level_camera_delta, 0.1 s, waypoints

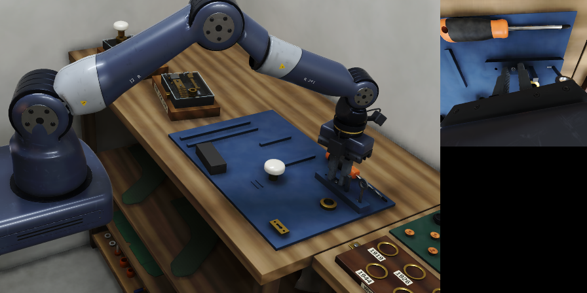R 315 714 1039, 0 100 0, 71 0 -70, 19. Base. Camera 755, 4 53 85, 100 -7 0

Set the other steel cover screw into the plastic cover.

R500504500 B500500500
